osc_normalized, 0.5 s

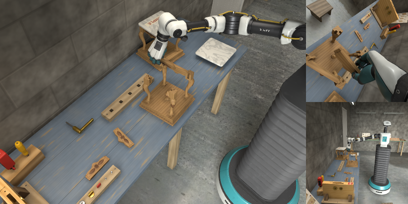R 360 -686 301, -29 -24 -93, 91 24 -35, 12, tips 16 32 124, 21 60 125, 4 56 125, -12 53 121, -28 56 110. Base. Camera 1068 67 1268, -41 -46 -79, -75 66 0

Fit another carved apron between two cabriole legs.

[-0.064, -0.013, -0.046, -0.083, 0.071, -0.563, 1.00, 0.000, 0.000, 0.000, 0.000, 0.000, 0.000, 0.000, 0.000, 0.000, 0.000, 0.000, 0.000, 0.000, 0.000, 0.000, 0.000, 0.000, 0.000]
